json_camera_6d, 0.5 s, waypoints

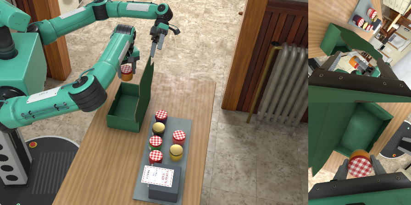R -124 -133 1483, -3 70 71, -89 31 -34, 57. L 8 -244 1554, -20 94 -27, 33 -19 -93, 98. Base. Camera 1172, 3 -70 -71
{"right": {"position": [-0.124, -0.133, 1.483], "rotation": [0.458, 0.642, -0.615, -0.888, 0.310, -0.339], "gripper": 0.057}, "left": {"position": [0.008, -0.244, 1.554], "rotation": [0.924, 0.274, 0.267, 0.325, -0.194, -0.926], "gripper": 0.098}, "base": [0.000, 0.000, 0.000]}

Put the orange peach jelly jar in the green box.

{"right": {"position": [-0.121, -0.060, 1.576], "rotation": [0.459, 0.643, -0.614, -0.888, 0.313, -0.336], "gripper": 0.040}, "left": {"position": [0.007, -0.245, 1.553], "rotation": [0.924, 0.274, 0.267, 0.325, -0.195, -0.926], "gripper": 0.098}, "base": [0.000, 0.000, 0.000]}
